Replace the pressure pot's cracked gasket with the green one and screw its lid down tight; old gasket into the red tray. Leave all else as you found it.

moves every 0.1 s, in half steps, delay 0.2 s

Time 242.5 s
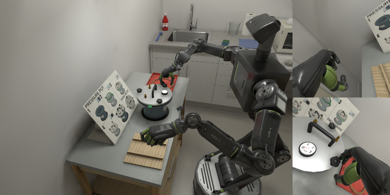C536 R525681544500600500403500525041t515518624i524577626m506570624r490540566l479539559e590642603 L497672400456590495589544510024t517480606i517426608m506456574r490460566l478461559e602668368

R483500444t505502500i500502500
R498498451t509507500i500501500e471498469
R544498465t508510500e492494491
R569498488t502504500m500501500
R546496526t499500500
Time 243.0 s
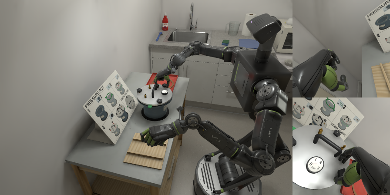C536 R519682533500600500403500525046t514515624i524576625m506576625r490540566l479539559e581642594 L497672399456590495589544510024t517480606i517426608m506456574r490460566l478461559e602668368

R523498553m499498500
R525500562m497490499
R511502555m497487499
R465502542i497489499m499489498
R440500516i498489499m500498499
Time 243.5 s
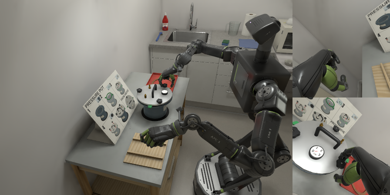C536 R528681538499600500403499525051t515518624i526586626m507583626r490540566l479539559e588642601 L496673399457590495589544510024t517480606i517426608m506456574r490460566l478461559e602668368

R459500478i500497500m501502500
R480500453i500501500e465494466
R483498444
R500494447t510506500i500502500
R543496459t510511500m500501500
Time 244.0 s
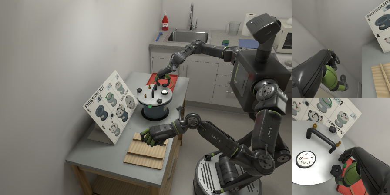C536 R520682540501600500403501525048t507512624i523574625m506575625r490540566l479539559e585642598 L497672399456590495589544510024t517480606i517426608m506456574r490460566l478461559e602668368

R567498487t503505500
R546498527t499501500
R523498553
R523500567t498499500m497492499
R516502550m496486498
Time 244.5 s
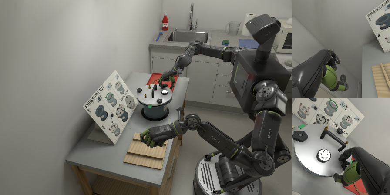C536 R526682532499600500403499524046t517519624i523576625m509583626r490540566l479539559e584642596 L496673398457590495589544510024t517480606i517426608m506456574r490460566l478461559e602668368

R486502511i497491500m498486498
R468500482i497487499e468492472
R478500482i498490499m500501500e477496478
R493498493i499496500m500503501e492502491
Ri500501501m501504501e497498496
